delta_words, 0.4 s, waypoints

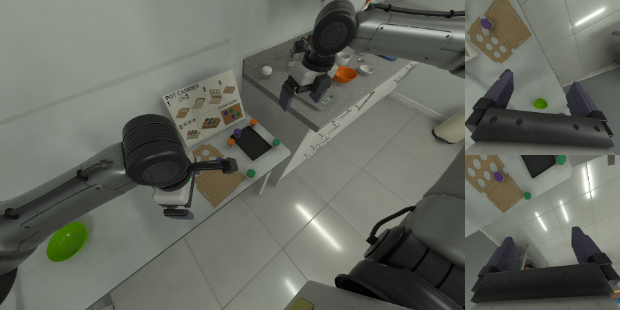R 194 312 382, -2 100 1, 94 2 35, 94. L -102 358 126, 2 100 2, -2 2 -100, 94. Base. Camera 787, 0 85 53, 100 0 0

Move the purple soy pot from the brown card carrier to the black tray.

R right 0 L right 0 B543500560
